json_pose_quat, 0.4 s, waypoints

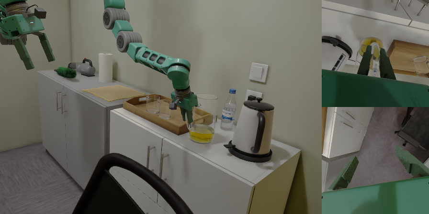R 543 -24 359, 6 33 -94, 92 -39 -8, 104. L 467 529 107, -14 32 -94, -92 -40 0, 21. Base. Camera 1405 133 499, -91 26 -31, 25 97 7
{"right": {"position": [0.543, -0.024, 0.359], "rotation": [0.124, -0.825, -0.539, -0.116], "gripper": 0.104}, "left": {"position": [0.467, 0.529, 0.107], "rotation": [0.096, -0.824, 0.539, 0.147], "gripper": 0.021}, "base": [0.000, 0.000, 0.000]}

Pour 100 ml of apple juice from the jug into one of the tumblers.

{"left": {"position": [0.463, 0.539, 0.120], "rotation": [0.069, -0.829, 0.544, 0.108], "gripper": 0.000}}
